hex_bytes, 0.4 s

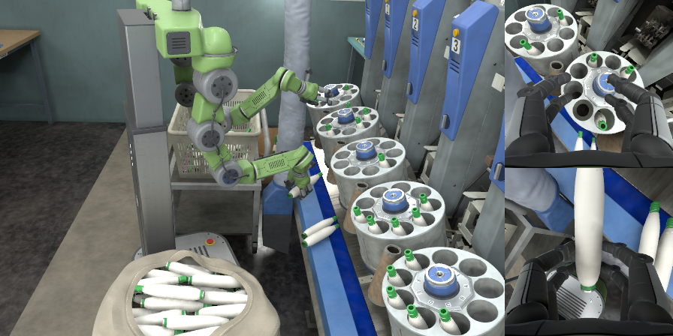R 227 960 1475, 7 89 45, 71 27 -65, 33, tips 19 -24 146, 18 25 146, -18 22 145, -18 -24 146. L 322 612 1654, 73 48 49, 65 -29 -70, 53, tips 18 35 147, 18 -34 146, -18 -35 147, -18 35 147. Base. Camera 1566, 2 50 87, 100 -3 0

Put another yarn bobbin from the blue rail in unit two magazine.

81964471CB1D953716DA98008008008008008008008008008008008005ED6A56B86F4597857938800800800800800800800800800800800800800800800
